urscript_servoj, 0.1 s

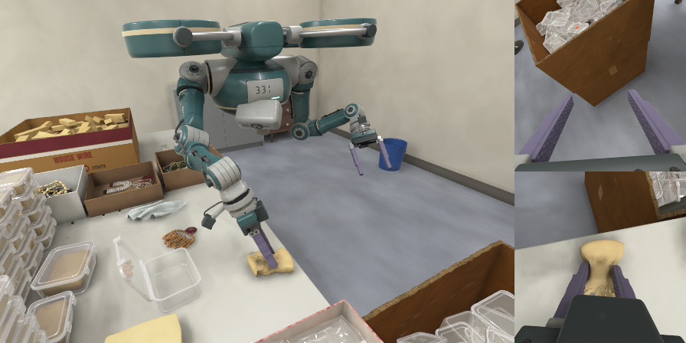R joints 46 17 -26 55 47 -77 -65, 481 -159 25, 25 33 -91, 94 -31 14, 34. L joints -15 4 42 129 47 -83 123, 309 314 78, 72 -16 -68, -41 -88 -23, 80. Torso joints 462. Camera 916 -360 471, -84 34 -42, 39 92 -4
servoj([0.8067, 0.3043, -0.4523, 0.9541, 0.8278, -1.3360, -1.1360]) # right
rq_move(148) # right
servoj([-0.2590, 0.0676, 0.7326, 2.2438, 0.8143, -1.4540, 2.1458]) # left
rq_move(0) # left
set_torso([0.462])

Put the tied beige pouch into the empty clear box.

rq_move(149) # right
